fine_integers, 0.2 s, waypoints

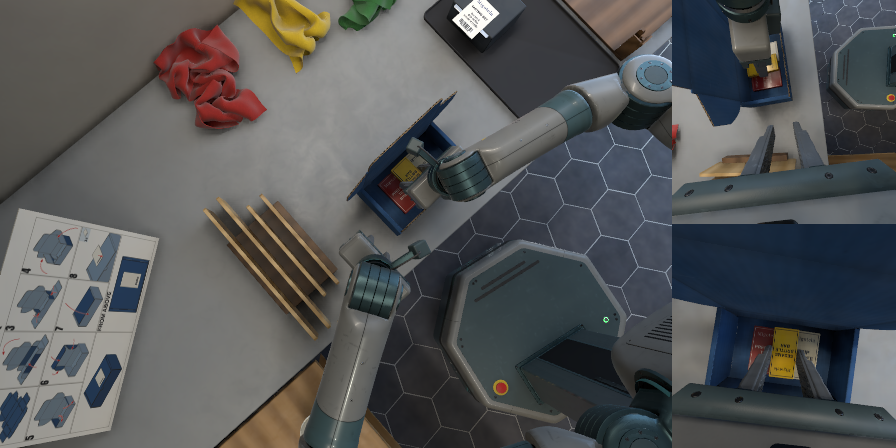R 579 206 799, 24 5 -97, 21 -98 0, 44. L 491 370 895, 18 -22 -96, -97 -20 -14, 34. Base. Camera 492 464 1858, 9 -6 -99, -52 -85 0
57890,20617,79933,-30806,-3281,-3750,4420,49091,36961,89494,23504,-19491,4453,3432,0,0,0

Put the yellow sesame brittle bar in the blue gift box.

57866,20630,79965,-30785,-3280,-3775,5920,49084,36971,89496,23502,-19488,4455,3431,-6,11,-2
